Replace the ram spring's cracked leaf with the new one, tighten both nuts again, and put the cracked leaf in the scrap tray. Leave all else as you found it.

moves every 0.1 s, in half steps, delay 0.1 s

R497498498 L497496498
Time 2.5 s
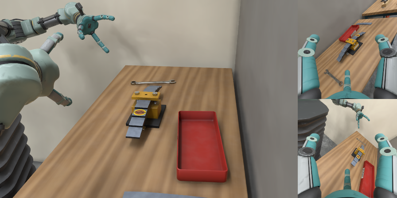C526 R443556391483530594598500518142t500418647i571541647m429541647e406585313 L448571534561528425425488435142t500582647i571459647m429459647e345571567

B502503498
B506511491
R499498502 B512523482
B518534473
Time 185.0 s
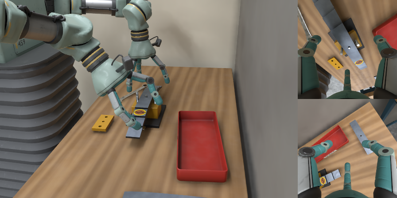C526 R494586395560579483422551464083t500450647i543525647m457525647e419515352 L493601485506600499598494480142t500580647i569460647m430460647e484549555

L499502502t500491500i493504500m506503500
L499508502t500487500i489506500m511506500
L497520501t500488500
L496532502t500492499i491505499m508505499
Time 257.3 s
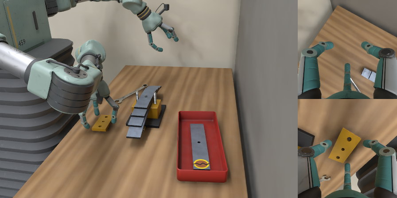C526 R451630467500600500402500520088t500448647i545526647m455526646e453570397 L518587561560579513562464431080t500548647i541476647m459476647e445534612

R497508501
R498504499
hold
hold
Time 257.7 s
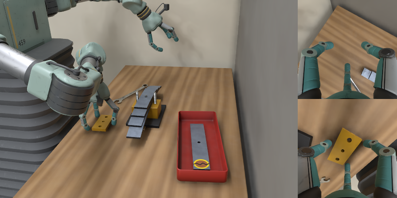C526 R451631467499600500402500519088t500448647i545526647m455526646e452571397 L518586561561579513562464431080t500548647i541476647m459476647e444534612

Rt500504500i496498500m504498500
Rt500505500i496497500m504497500
Rt500505500i496497500m504497500
Rt500505500i496497500m504497500
Rt500505500i496498500m504498500
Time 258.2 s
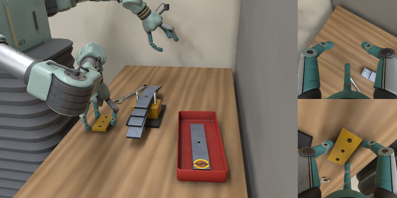C526 R451631467500600500402500520080t500452647i542524647m459524646e452571397 L518586561561579513562464431080t500548647i541476647m459476647e444534612

Rt500505500i496498500m504498500
Rt500499500i496498500m504498500
Rt500498500i496498500m504498500
Ri496498500m504497500
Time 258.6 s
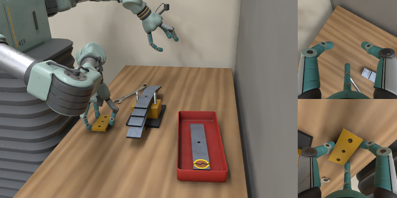C526 R452631467500600500402500520071t500456647i538522647m463522647e452571397 L518586561560579513562464431080t500548647i541476647m459476647e445534612

Ri496498500m504497500
Ri496497500m504497500
Ri496497500m504497500
Ri496497500m500499500
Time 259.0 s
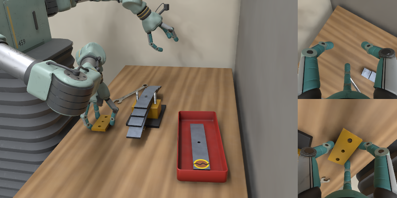C526 R451631467500600500402500519066t500454647i533519647m467519647e452571397 L518586561561579513562464431080t500548647i541476647m459476647e444534612

Ri495497500m499500500
Ri495497500
Rt500505499i495497498m506496498
Rt500511498i491494496m513493496
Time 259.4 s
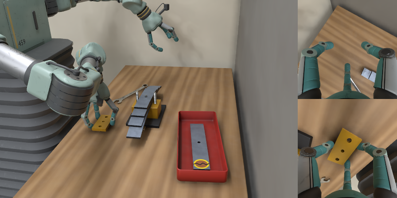C526 R451631467500600500402500520063t500454647i529518647m467519647e452571397 L518586561561579513562464431080t500548647i541476647m459476647e445534612

Rt500515497i487491494m517491494
Rm512492496
Rt500516497i491490497m507491498
Ri494489498m503490499
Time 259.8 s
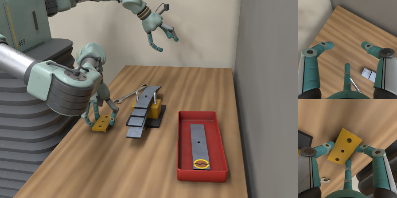C526 R451632467500600500402500520051t500456646i523517644m478517644e452571397 L518586561560579513562464431080t500548647i541476647m459476647e445534612

Rt500514498i495489498
hold
Ri496488496m503489497
hold
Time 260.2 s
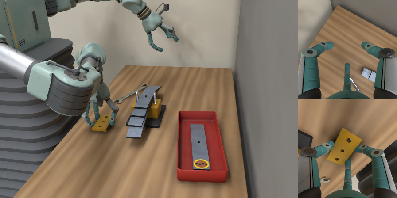C526 R451631467500600500402500520050t500455647i522516645m477516645e452571397 L518586561561578513562464431080t500548647i541476647m459476647e445534612

Ri497488497m502490498
hold
Rt500516497i498488498m501490499
Ri491493496m509493496
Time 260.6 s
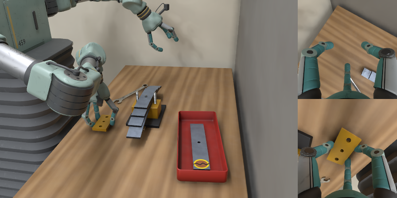C526 R451631467500600500402500520051t500454647i522515645m477515645e452571397 L518586561561579513562464431080t500548647i541476647m459476647e445534612

R498494499
R498492499
R497486498
R497482498i494491497m506491497
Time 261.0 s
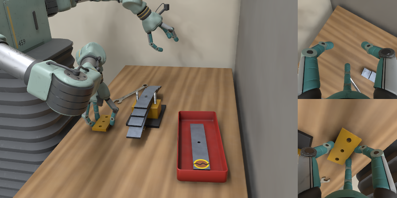C526 R452631467499600500402499520048t500455647i520516645m479516644e452571397 L518587561560579513562464431080t500548647i541476647m459476647e445534612

R497478498
R498474499
R497470501
R497462501501500498500
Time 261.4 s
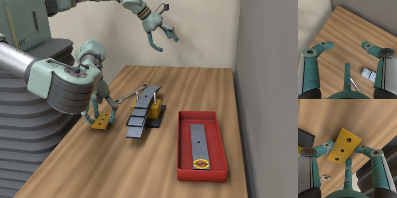C526 R451629467499600500402499520048t500455647i520516645m480516644e453569397 L518586561561579513562464431080t500548647i541476647m459476647e444534612

R498462499
R497472498
hold
R497494498
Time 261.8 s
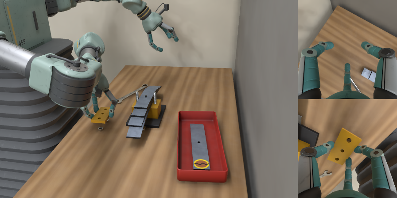C526 R451623467500600500402500520048t500455647i520516645m480516644e454566397 L518586561561579513562464431080t500548647i541476647m459476647e444534612

hold
hold
R502490501500496500500
R506482502500492500500
R511472502500486500500
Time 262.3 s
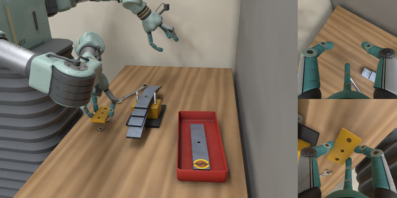C526 R452622467500600500402500518048t500455647i520516645m480516644e454565397 L518586561560579513562464431080t500548647i541476647m459476647e444534612

R515464503500482500500
R518454505501476498500
R523446505501472498500
R529438507501468498500
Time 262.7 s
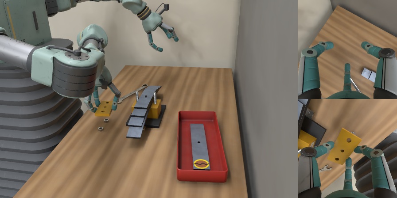C526 R455616468500600501400500507048t500455647i520516645m480516644e456560397 L518586561560579513562464431080t500548647i541476647m459476647e444534612

R533434507500462500500
R537438510500458500500
R539448509500456500500
R539464509501454498500
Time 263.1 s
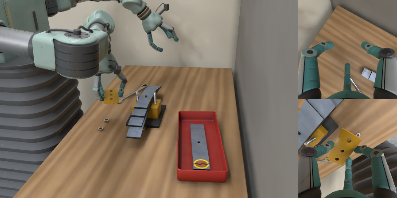C526 R461606469499600500401499483048t500455647i520516645m480516644e459550399 L518586561561579513562464431080t500548647i541476647m459476647e444534612

R539480509501454498500
R539490509499454497500
R539494509499454497500
R541494510501454498500
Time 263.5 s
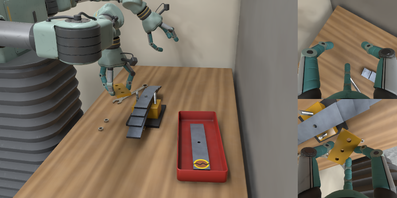C526 R469603471500600500410500456048t500455647i520516645m480516644e460543401 L518586561560579513562464431080t500548647i541476647m459476647e444534612

R539496509500454500500
R539496509501454498500
R539496509501452498500
R541494507501452498500
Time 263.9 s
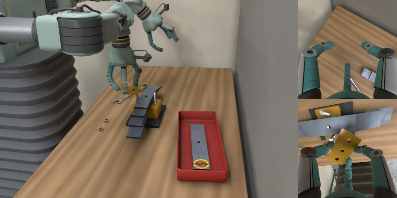C526 R476603474500600500426500432048t500455647i520516645m480516644e462539404 L518587561560579513562464431080t500548647i541476647m459476647e444534612

R539494509501454498500
R539494509501454498500
R539496509501454498500
R538496508498458499500
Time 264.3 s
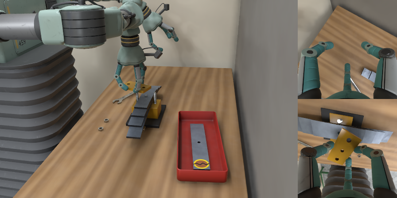C526 R484603475500600501449500414048t500455647i520516645m480516644e462536408 L518586561561579513562464431080t500548647i541476647m459476647e444534612

R533496507499462497500
R527494506501466498500
R523494505501470498500
R518494505500476500500
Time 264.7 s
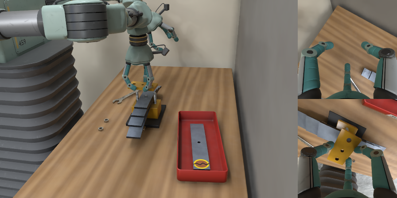C526 R491603477500600500470500405048t500455647i520516645m480516644e463534412 L518587561560579513562464431080t500548647i541476647m459476647e444534612

R512498503500484500500
R507502500500490500500
R501504498
R498502499
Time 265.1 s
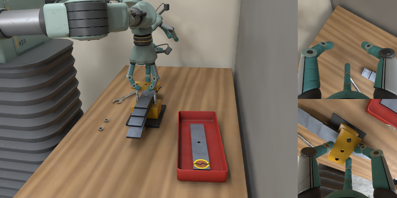C526 R493604478500600500480500402048t500455647i520516645m480516644e464533414 L518586561561579513562464431080t500548647i541476647m459476647e444534612

hold
R496496499
hold
hold
R497504498500500500500
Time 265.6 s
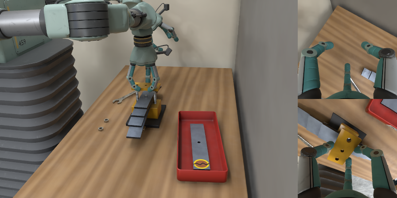C526 R493604478500600500480500402048t500455647i520516645m480516644e464534414 L518586561561579513562464431080t500548647i541476647m459476647e444534612

R495512497499500502500
R495514497
R497510498
hold
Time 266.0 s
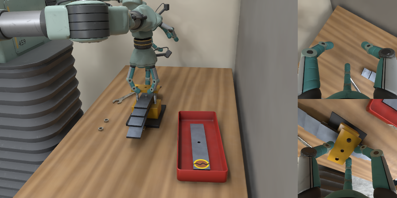C526 R493607477499600499480499402048t500455647i520516645m480516644e464535415 L518586561560579513562464431080t500548647i541476647m459476647e444534612

hold
hold
R497496498
R496500499e502512504
R496502499498500499500
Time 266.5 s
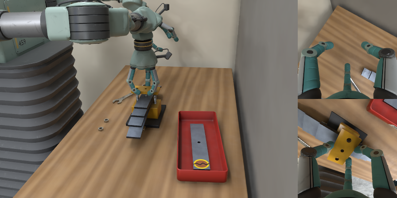C526 R493608477499600499480499402048t500455647i520516645m480516644e464536415 L518586561560579513562464431080t500548647i541476647m459476647e444534612

R496504499
R497504498
R497506498
R497506498
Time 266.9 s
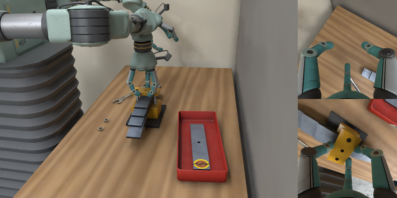C526 R493609478499600498480498402048t500455647i520516645m480516644e464537415 L518586561560579513562464431080t500548647i541476647m459476647e444534612

R497506498
R497506498
R498506499
R498506499
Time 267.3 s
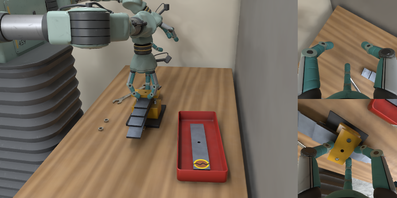C526 R493611477499600498480498402048t500455647i520516645m480516644e464538415 L518586561560579513562464431080t500548647i541476647m459476647e444534612

R498506499
R497504498
R497504498
R497494498
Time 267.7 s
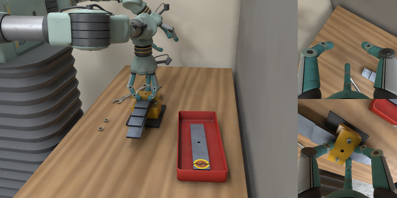C526 R493613478499600498480498402048t500455647i520516645m480516644e464540416 L518586561561579513562464431080t500548647i541476647m459476647e444534612

R497494498
hold
hold
hold
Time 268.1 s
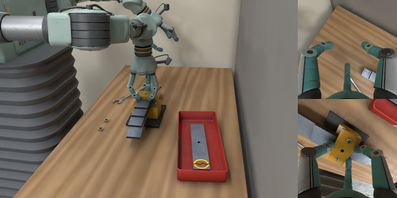C526 R493613478499600498480498402048t500455647i520516645m480516644e464540415 L518587561560579513562464431080t500548647i541476647m459476647e444534612

hold
R496498499t500510498i495494497m504494497
Rt500503499i499498499m501498499
Rt500499500i501500500m499500500
R497496498t500498500i502501500m498501500
Rt500497500i503501500m497501500
Rt500496500i505502500m495502500
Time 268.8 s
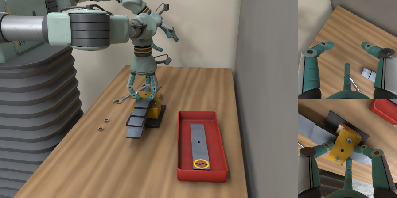C526 R493613478499600499480498402051t500453647i520517645m479517644e464540416 L518586561561578513562464431080t500548647i541476647m459476647e444534612

Rt500489500i520508502m481508502
Rt500493500i519508502m481508502
Rt500498500i516506501m485506501
Rt500504500m493502500
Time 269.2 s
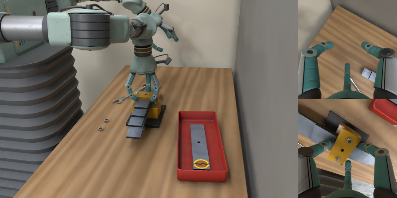C526 R493613478499600498480498402077t500444647i535523647m465523646e464539415 L518586561560579513562464431080t500548647i541476647m459476647e444534612

Rt500506500
Rt500504500i502500500m498500500
hold
hold
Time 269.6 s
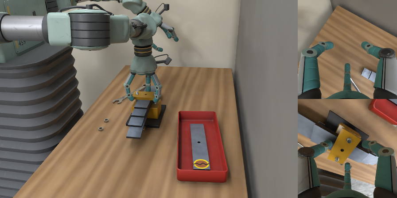C526 R493613478499600498480498402084t500449647i543525647m457525646e464539415 L518586561560579513562464431080t500548647i541476647m459476647e444534612

R497478498
R493458496501498498500
R478448490501480498500
R455456480500460500500
R431470470502436501500
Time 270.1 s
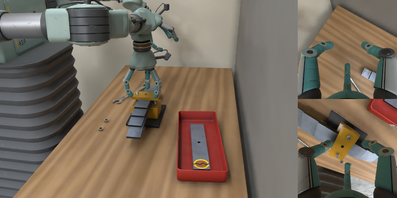C526 R492608477500600499483499401084t500450647i543525647m457525646e464536414 L518587561560579513562464431080t500548647i541476647m459476647e445534612

R415484459502420501500
R406494453502410501500
R405498452502408501500
R405502455502408501500
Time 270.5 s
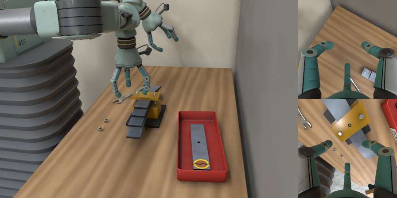C526 R479604471500600499528499404084t500450647i543525647m457525646e461530404 L518586561561578513562463431080t500548647i541476647m459476647e445534612

R409510457502410501500
R414532460500416500500
R421554463500426500500
R436570470499442502500e497544483
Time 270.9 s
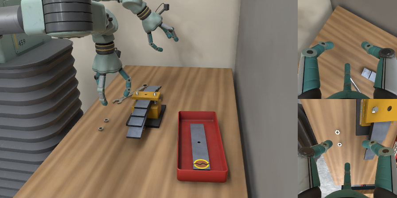C526 R463606463501600500574500433084t500450647i543525647m457525646e458527396 L518586561561578513562464431080t500548647i541476647m459476647e444534612

R452570478501456503500
R473556487502474501500
R486538493
R495520497500498500500
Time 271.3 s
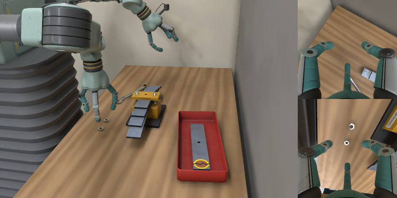C526 R454618459500600501591501459084t500450647i543525647m457525646e458535393 L518587561560579513562464431080t500548647i541476647m459476647e444535612

hold
hold
hold
hold
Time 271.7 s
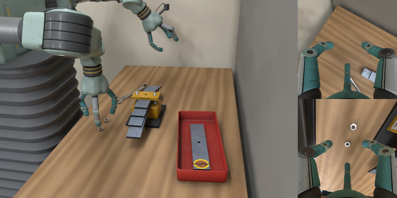C526 R453621459500600501592501460084t500450647i543525647m457525646e458537393 L518586561561578513562463431080t500548647i541476647m459476647e444535612

Rt500496501i504502501m495503501
Rt500486502i513507502m487508502
Rt500474501i522513501m480512501
Rt500474499i523513499m479512500
Ri516509498m484509498
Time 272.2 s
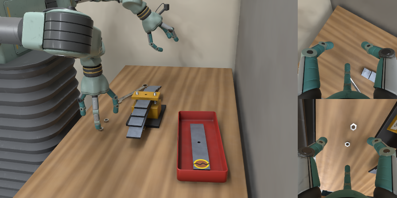C526 R453621459500600501592501460121t500430649i559534649m442534648e458537393 L518586561560579513562464431080t500548647i541476647m459476647e444535612

hold
Rt500497499m496502499
hold
R497500498t500505500i497498500m504498500
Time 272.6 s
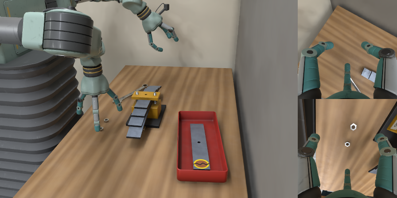C526 R453621459500600501592501460142t500418647i571541647m429541647e458537393 L518586561560579513562464431080t500548647i541476647m459476647e444535612

R497510498t500513500i490494500m511494500
R497522498m510494500
R498526499t500510499i491495499m509494499
R498520499t500506500i491495500m509494500
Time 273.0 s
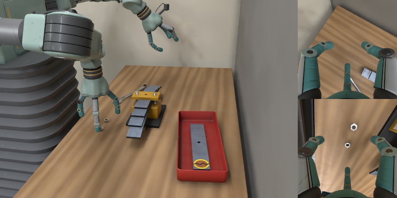C526 R453624459499600501592501460124t500430647i561535647m439535647e458538393 L518586561561579513562464431080t500548647i541476647m459476647e444535612

R498510499t500505500i490495500m510494500
Rt500505500i490494500m511494500
Rt500506500i490494500m510494500
Rt500507500i490494500m510494500
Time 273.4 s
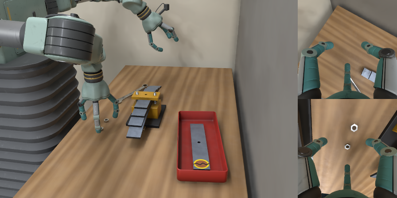C526 R453626459500600501592501460101t500437647i550529647m451528647e458540394 L518586561561579513562464431080t500548647i541476647m459476647e444535612

Rt500508500i490494500m511494498
Rt500509500i490494496m511494495
Rt500509500i490494492m510494491
Rt500509500i489494488m511494488
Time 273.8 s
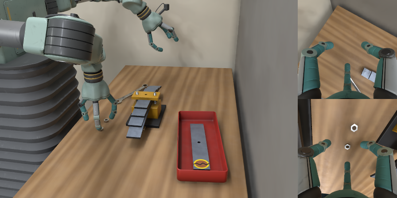C526 R453626459500600501592501460075t500447647i537521645m464520643e458540394 L518586561561579513562464431080t500548647i541476647m459476647e444535612

Rt500511495i490494489m510495491
Rt500512491i491495493m509495494
Rt500512488i491495497m508495498
Rt500513490i495497499m505497499
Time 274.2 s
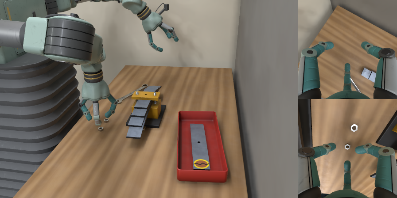C526 R453626459500600501592501460047t500462640i525514633m476514633e458540394 L518586561561579513562464431080t500548647i541476647m459476647e444535612

Ri495497500m504498500
Rt500507498m502499500
Rt500505499
Rt500505500
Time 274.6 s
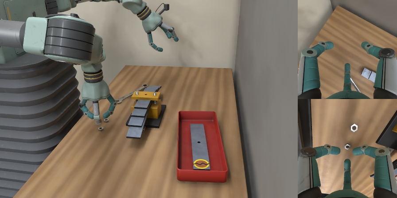C526 R453626459500600501592501460031t500473633i519511633m481511632e458540394 L518586561561579513562464431080t500548647i541476647m459476647e444535612

Rt500504500
Rt500504499i498499498m502499499
Rt500499500i499500500m500500501
Rt500501500i497498499m503498499
Rt500500501i501500501m500500501
